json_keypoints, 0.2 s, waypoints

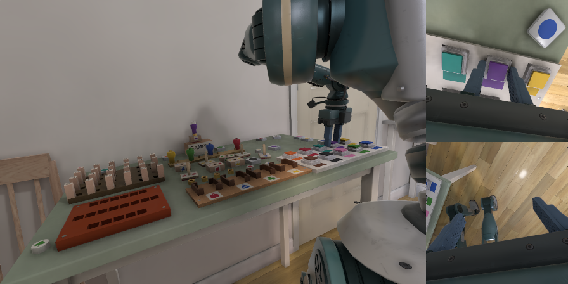R 384 -271 235, 0 0 -100, 0 -100 0, 110. L 444 79 26, 6 6 -100, 71 -70 0, 36. Base. Camera -361 210 211, 91 37 -20, 36 -93 -10
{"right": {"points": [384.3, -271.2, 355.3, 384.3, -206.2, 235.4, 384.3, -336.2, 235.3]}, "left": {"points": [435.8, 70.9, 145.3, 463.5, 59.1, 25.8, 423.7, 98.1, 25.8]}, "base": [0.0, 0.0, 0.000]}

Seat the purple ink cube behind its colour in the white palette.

{"left": {"points": [436.2, 70.7, 144.4, 460.8, 62.1, 24.9, 427.5, 94.8, 24.9]}, "base": [-0.1, -0.1, 0.000]}
